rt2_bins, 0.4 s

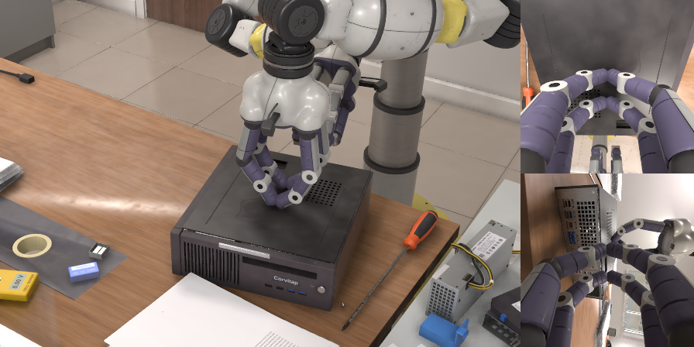R 749 181 121, 92 34 -20, 19 7 98, 0, tips 29 -11 231, 29 9 231, -29 9 231, -29 -10 230. L 943 246 118, 0 0 -100, 32 -95 0, 0, tips 29 10 233, 29 -9 233, -29 -10 233, -29 8 233. Camera 1924 924 930, -67 -50 -55, -61 79 2

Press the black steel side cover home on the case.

0 128 128 128 128 128 128 251 128 107 137 128 156 143 128 156 142 128 100 142 128 128 128 128 128 128 255 128 128 128 128 128 128 128 128 128 128 128 128
